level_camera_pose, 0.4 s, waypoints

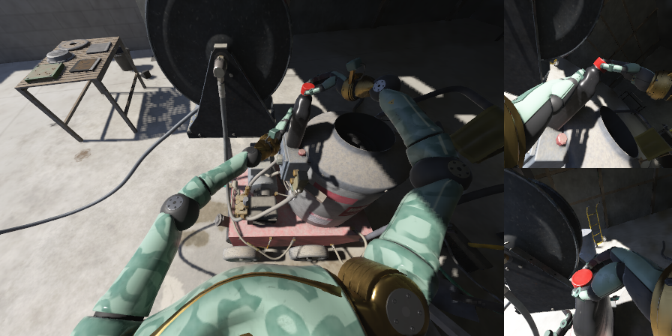R 177 284 505, -82 50 27, 31 0 95, 35, tips 13 15 105, 18 62 106, 3 63 106. L 159 353 398, 99 6 12, 12 -8 -99, 25, tips 47 -87 62, 22 -121 81, 4 -129 85. Head -14 54. Camera 1341, 0 82 58, 100 0 0
R544571376418550527531500595035t500500500i500500500m500500500 L540588349599506512512492401025t500500500i500500500m500500500 E500500

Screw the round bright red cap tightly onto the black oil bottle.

R544571376418550527531500595018t501519495i499487497m500494498 L540588350599506512512492401025t501500500i500499500
